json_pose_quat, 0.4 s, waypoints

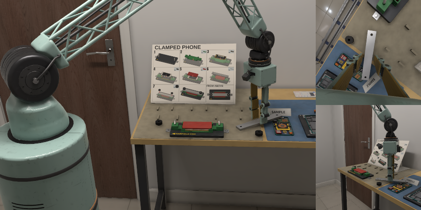R 576 -718 39, 1 -5 -100, 86 51 -2, 48. Base. Camera -931 -530 801, 89 15 -42, 14 -99 -6
{"arm": {"position": [0.576, -0.718, 0.039], "rotation": [0.015, 0.497, 0.867, -0.018], "gripper": 0.048}, "base": [0.000, 0.000, 0.000]}

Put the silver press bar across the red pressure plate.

{"arm": {"position": [0.577, -0.718, 0.034], "rotation": [0.017, 0.497, 0.867, -0.018]}}
